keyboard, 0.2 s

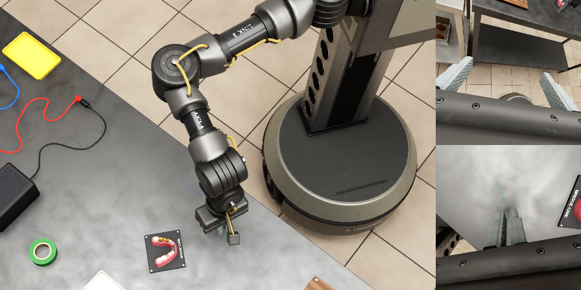R 43 1544 549, 3 100 -5, -87 0 -50, 8. L 704 1361 648, -68 62 -39, -62 -20 76, 110. Camera 1578, 2 90 44, 100 -2 0

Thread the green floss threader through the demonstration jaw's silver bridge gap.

R> d5 f14 s3 i2 j2
